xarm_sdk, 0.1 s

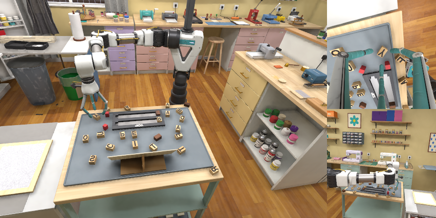R 603 -473 54, -1 1 -100, -89 45 1, 60, tips 0 -36 199, 32 19 199, -32 19 200. Base. Camera 1327 -64 721, -78 -4 -63, -10 99 6
arm.set_servo_cartesian([603.5, -473.5, 54.0, 179.4, 0.3, -116.6])
arm.set_gripper_position(293)
arm.move_thumb(0.0, -36.0, 199.0)
arm.move_index(31.8, 18.6, 199.2)
arm.move_middle(-31.7, 18.5, 199.5)
base.move(0.0, 0.0, 0.0)

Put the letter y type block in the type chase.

arm.set_servo_cartesian([606.7, -481.5, 48.8, 180.0, 0.0, -116.1])
arm.move_thumb(0.0, -35.5, 199.9)
arm.move_index(31.4, 18.4, 199.2)
arm.move_middle(-31.3, 18.5, 199.5)
